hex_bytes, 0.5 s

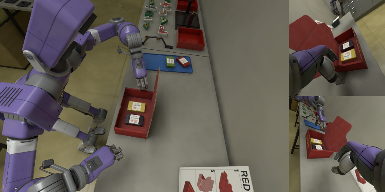R -94 579 104, 21 96 18, 73 -28 63, 25, tips 15 27 125, 21 67 125, 4 67 125, -13 67 121. L 10 628 503, 12 99 0, -25 4 97, 68, tips 15 -5 124, 21 -88 125, 4 -88 125, -13 -89 122. Base. Camera 1528, 5 83 55, 100 -6 0

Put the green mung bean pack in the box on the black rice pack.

800800800800800800BC4800800800800800800800800800800800800581BD780C76F7CE38C4A4800800800800800800800800800800800800800800800
